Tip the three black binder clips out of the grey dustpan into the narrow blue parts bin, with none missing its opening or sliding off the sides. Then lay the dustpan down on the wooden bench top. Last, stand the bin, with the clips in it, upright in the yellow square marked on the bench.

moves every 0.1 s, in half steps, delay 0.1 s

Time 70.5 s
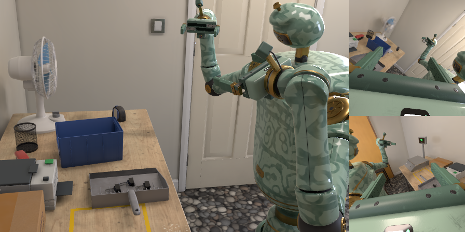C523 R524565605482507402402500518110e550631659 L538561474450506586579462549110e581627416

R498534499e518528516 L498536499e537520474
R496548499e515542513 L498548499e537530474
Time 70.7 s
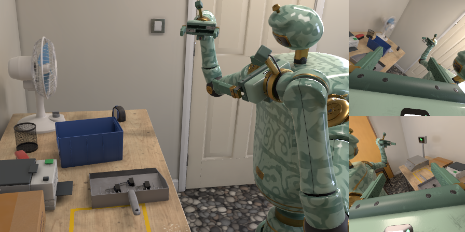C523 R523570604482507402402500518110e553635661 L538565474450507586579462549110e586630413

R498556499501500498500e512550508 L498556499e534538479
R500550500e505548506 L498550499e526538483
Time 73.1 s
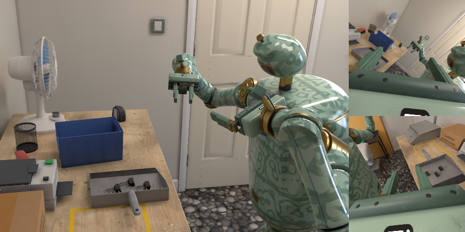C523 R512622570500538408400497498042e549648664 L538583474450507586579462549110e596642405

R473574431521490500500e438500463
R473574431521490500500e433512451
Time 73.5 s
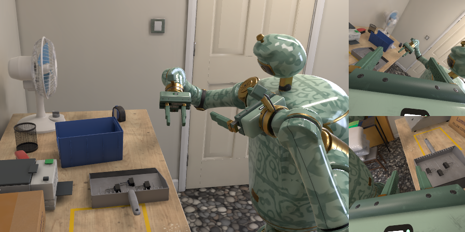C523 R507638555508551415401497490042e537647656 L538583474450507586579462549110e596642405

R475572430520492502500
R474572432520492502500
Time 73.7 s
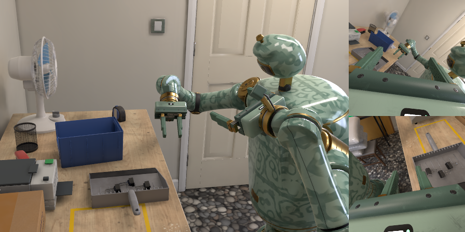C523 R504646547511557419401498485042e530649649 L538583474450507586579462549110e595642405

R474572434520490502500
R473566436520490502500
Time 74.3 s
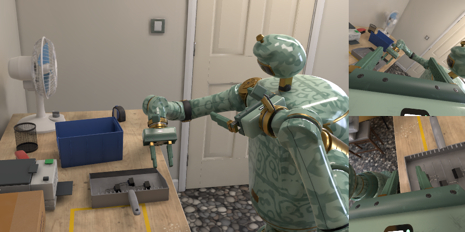C523 R498664530518570431403500476042e517651630 L538583474450507586579462549110e595642405

hold
hold
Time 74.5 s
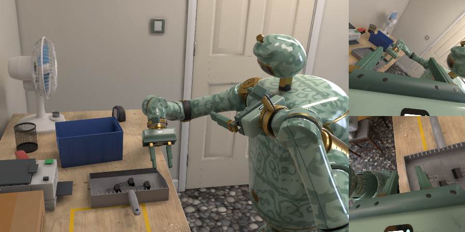C523 R498664530517571432403500476042e517651630 L538583474450506586579462549110e595642405

R504508495
R505520489
R507534483
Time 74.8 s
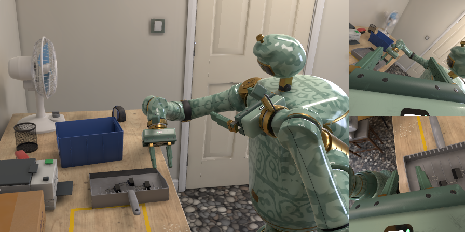C523 R498665530517571431403500476042e517651629 L538583474450506586579462549110e595642405

R510542480
R511544478
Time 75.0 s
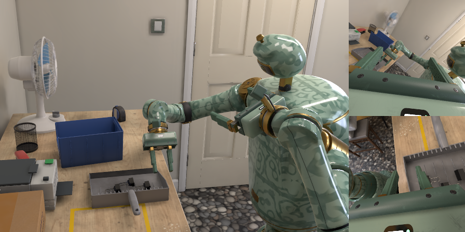C523 R499668528517571431403500476042e517653628 L538583474450506586579462549110e595642405

R510540480
R509534484
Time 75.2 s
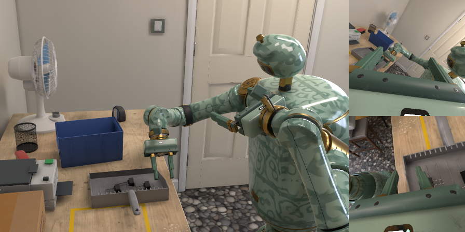C523 R500673526517571431403500476042e518656627 L538583474450507586579462549110e595642405

R506528487
R505520491
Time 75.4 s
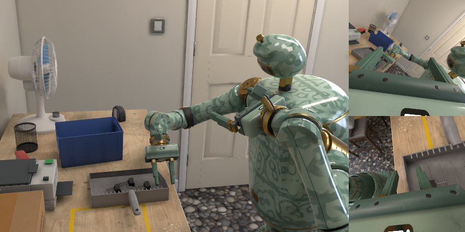C523 R501677524517571431403500476042e519658626 L538583474450506586579462549110e595642405

R504514493
hold
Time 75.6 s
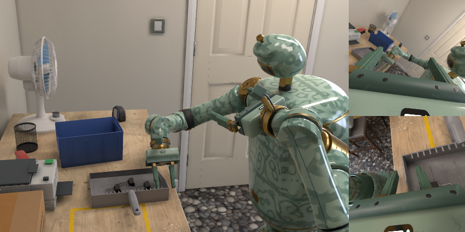C523 R501679523517571431403500476042e519659625 L538583474450507586579462549110e595642405

hold
hold
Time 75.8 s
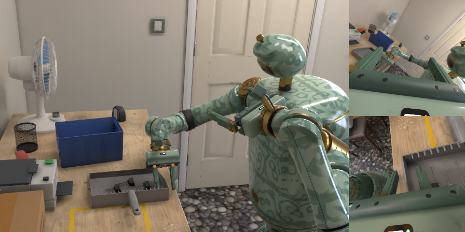C523 R502680522517571431403500476042e519659625 L538583474450507586579462549110e595642405

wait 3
R501498502
hold
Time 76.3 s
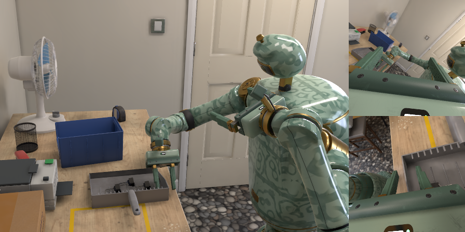C523 R502680522517571431403500476042e519659625 L538583474450506586579462549110e595642405

hold
hold
R501500498500500500460
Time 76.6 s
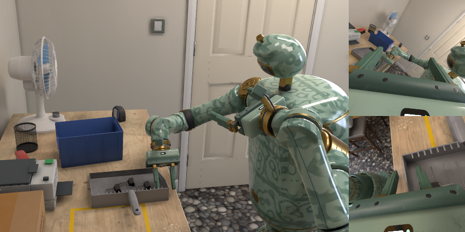C523 R502680523517571431403500476042e519659625 L538583474450506586579462549110e595642405

R500498500500500500460
R500498500500500500475
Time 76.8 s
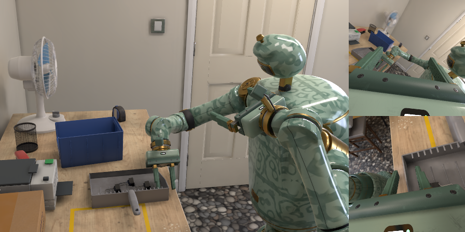C523 R502680522517571431403500476010e519659625 L538583474450506586579462549110e595642405

hold
R502490501
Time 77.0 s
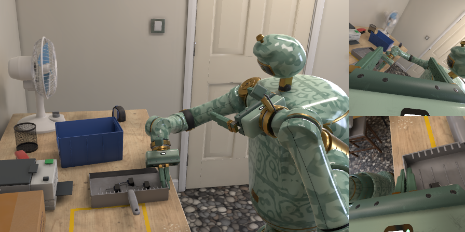C523 R502680522517571431403500476002e519659625 L538583474450506586579462549110e595642405

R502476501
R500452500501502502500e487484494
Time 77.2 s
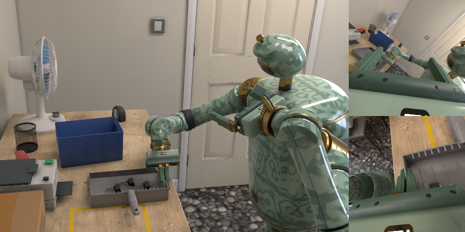C523 R502680522517571431403500476003e519659625 L538583474450506586579462549110e595642405

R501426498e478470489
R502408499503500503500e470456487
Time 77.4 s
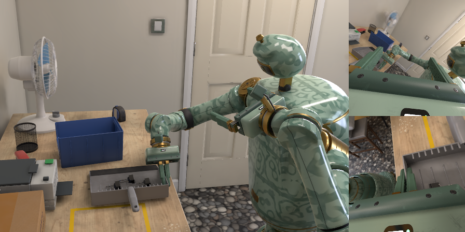C523 R502673522517571432403500477006e516656624 L538583474450506586579462549110e595642405

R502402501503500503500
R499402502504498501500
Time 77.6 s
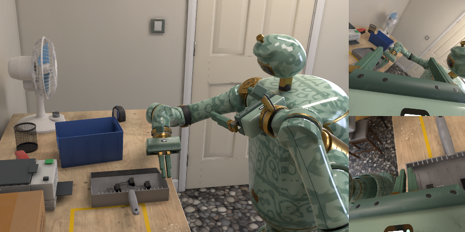C523 R502663522516572432403500477000e513650622 L538583474450506586579462549110e596642405

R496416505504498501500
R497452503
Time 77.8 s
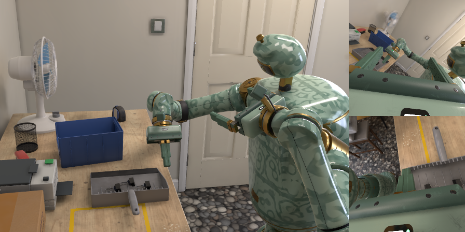C523 R502655523516573433403500477000e511647622 L538583474450506586579462549110e595642405

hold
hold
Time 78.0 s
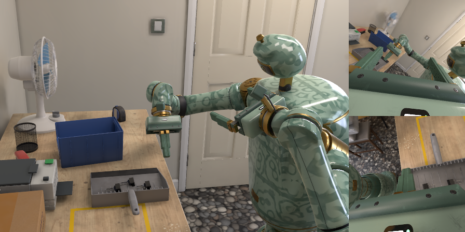C523 R501649523515574434403499476000e510643621 L538583474450506586579462549110e595642405

R500514500500500500540
R500532500498500499540
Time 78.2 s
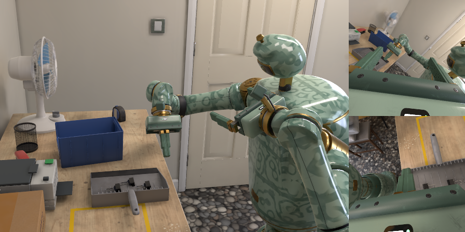C523 R501650523516574434403499476000e510643621 L538583474450506586579462549110e595642405

R499556502498502499540
R499574502498502499500
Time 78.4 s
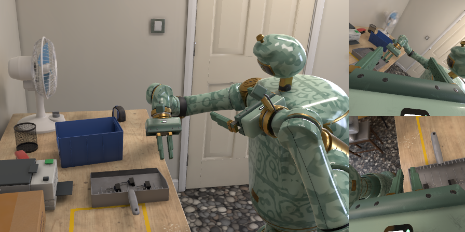C523 R501654523516573434403499476042e511647622 L538583474450506586579462549110e595642405

R500584500498502499500
R500584500496502499500
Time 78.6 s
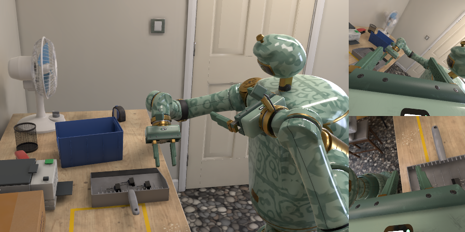C523 R501660523516573433403500477042e513649623 L538583474450507586579462549110e595642405

R499568502
R499550502
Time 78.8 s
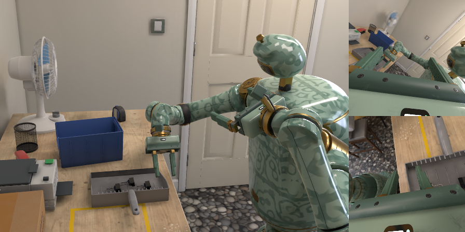C523 R501670523516572432403500478042e516654624 L538583474450507586579462549110e595642405

R502540501500502500500
R502536501498502499500
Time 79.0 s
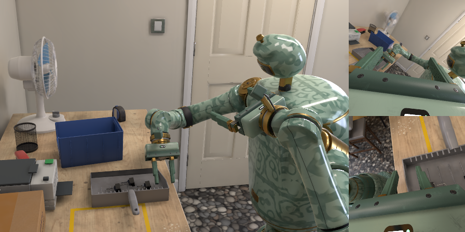C523 R501675523516571432402500478042e518657625 L538583474450507586579462549110e595642405

R499526502
R499516502
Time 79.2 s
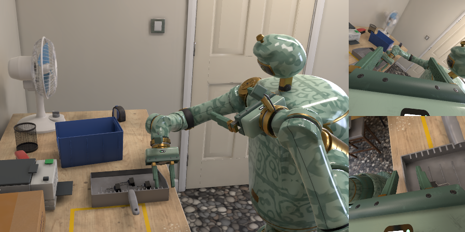C523 R501679523515571431402500479042e519659625 L538583474450506586579462549110e595642405

R502508501
hold
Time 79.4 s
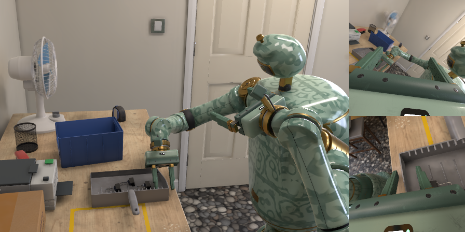C523 R501681523515571431402500479042e520660626 L538583474450507586579462549110e595642405

hold
hold
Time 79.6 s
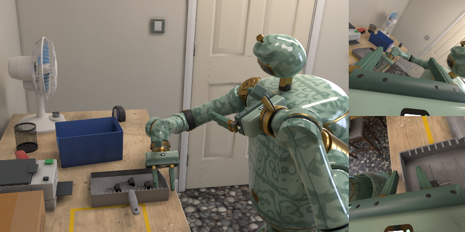C523 R501682523515571431402500479042e520660626 L538583474450506586579462549110e595642405

R500498500500500500460
R500498500500500500460
R500500500500500500462
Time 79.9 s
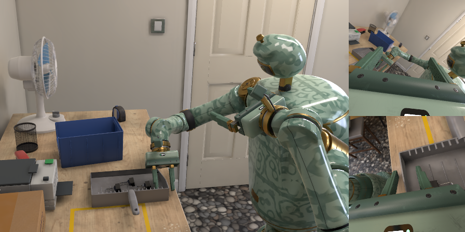C523 R501681523515571431402500479038e520660626 L538583474450506586579462549110e595642405

R500500500
R500496500
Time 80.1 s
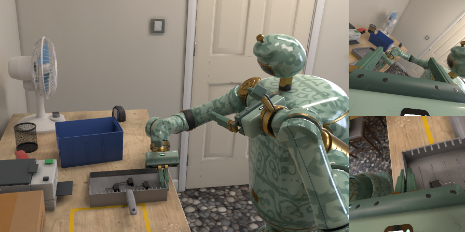C523 R501681523515571431402500479003e520660626 L538583474450506586579462549110e595642405

R500490500
R500478500499500502500
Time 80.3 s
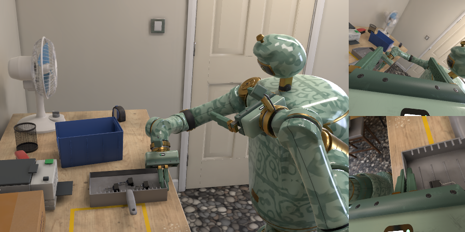C523 R501681523515571431402500479003e520660626 L538583474450506586579462549110e595642405

R502462501
R500446500e487484496
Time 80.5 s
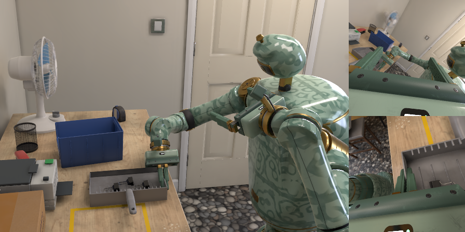C523 R501680523516571431402501479003e519659626 L538583474450506586579462549110e595642405

R500432500
R502436501
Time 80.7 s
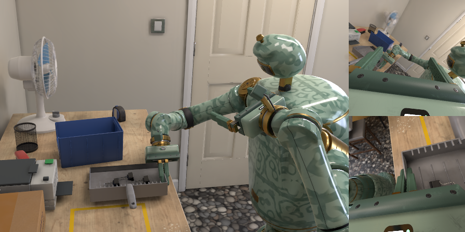C523 R501674523515571431402500479003e518657625 L538583474450506586579462549110e595642405

R502452501
R500470500
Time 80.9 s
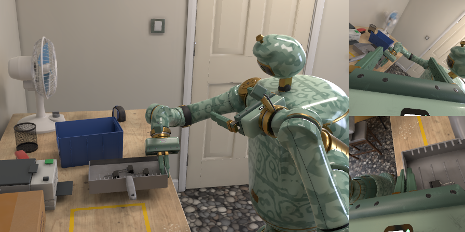C523 R501668523515571431402500479003e516654624 L538583474450506586579462549110e595642405

hold
R500496500
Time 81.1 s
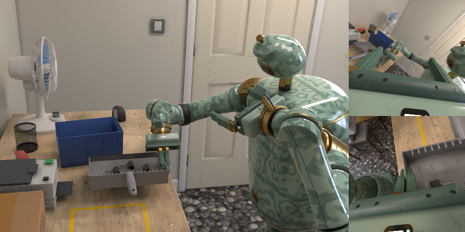C523 R501664523515571431402500479003e515653624 L538583474450506586579462549110e595642405

hold
R502498501501500504500
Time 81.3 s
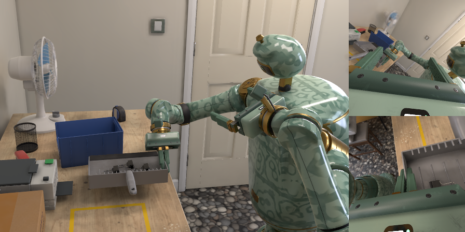C523 R501664523515571431402500478003e515653624 L538583474450506586579462549110e595642405

hold
hold
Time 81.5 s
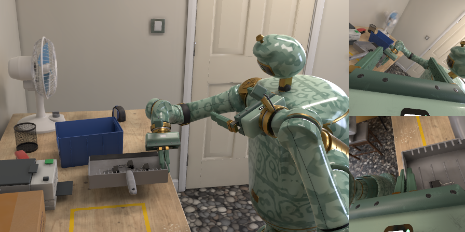C523 R501664523515571431402500479003e515653624 L538583474450506586579462549110e595642405

R499484502
R499468502
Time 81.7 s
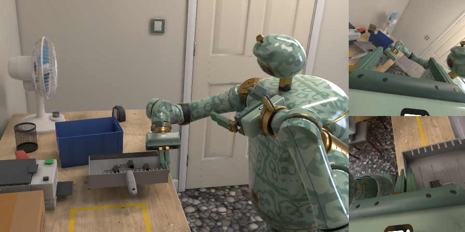C523 R501664523515571431402500478003e515652624 L538583474450506586579462549110e595642405

R500446500503500505500
R499428502505500506500
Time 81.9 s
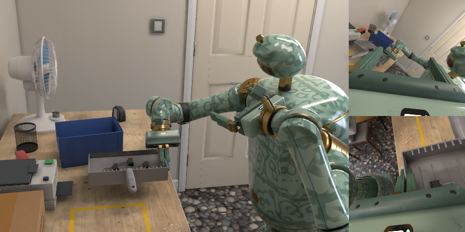C523 R501661523515571431402500479003e514651624 L538583474450506586579462549110e595642405

R488420513505498506500
R473424527503496503500
